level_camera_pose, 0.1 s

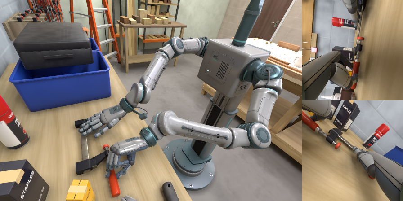R -138 492 385, -19 98 -9, -89 -21 -40, 27, tips 55 104 75, 27 141 91, 4 151 96, -18 142 92, -40 120 81. L -70 452 200, -24 68 -69, 95 32 0, 0, tips 17 -37 120, 16 -68 123, 6 -33 80, -8 -30 72, -17 -31 63. Camera 470, 6 61 79, 100 -9 0
R466623346481598491411479460027t500500500i500500500m500500500r500500500l500500500 L483613300476568431595532500000t500500500i500500500m500500500r500500500l500500500

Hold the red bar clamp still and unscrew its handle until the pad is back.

R466624346483598491410481460023m500491509l501500500 L482613300485574435598520501000t504468480i506540483m500501497r500501497l501500496
